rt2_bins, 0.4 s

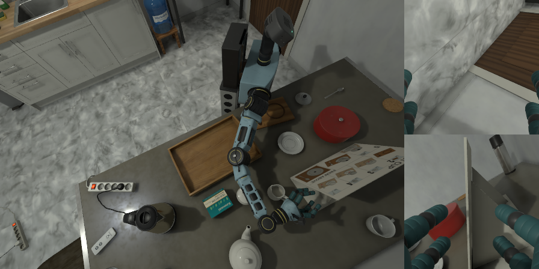R 380 -596 936, 70 71 -2, 61 -61 -50, 45, tips 19 -30 132, 19 30 131, -19 30 131, -19 -30 131. L 80 566 466, -8 77 -63, -24 60 76, 112, tips 19 66 131, 19 -66 131, -19 -66 131, -19 66 131. Base. Camera 70 -780 1781, -24 36 -90, 94 32 -13

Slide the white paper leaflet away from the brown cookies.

0 129 128 128 128 128 128 152 128 128 128 128 128 128 128 128 128 128 128 128 128 128 128 128 128 128 0 128 128 128 128 128 128 128 128 128 128 128 128 128 128 128
